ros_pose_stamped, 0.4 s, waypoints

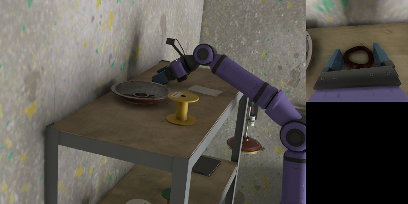R 787 -92 422, 83 14 -54, 16 -99 0, 78. Camera 253 1443 881, 32 -89 -32, -93 -36 7
pose: {position: {x: 0.7875, y: -0.0919, z: 0.4216}, orientation: {x: -0.875, y: -0.071, z: -0.477, w: 0.039}}
gripper: {position: 0.0784}

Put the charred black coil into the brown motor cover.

pose: {position: {x: 0.7875, y: -0.0921, z: 0.4253}, orientation: {x: -0.876, y: -0.073, z: -0.475, w: 0.036}}
gripper: {position: 0.0674}
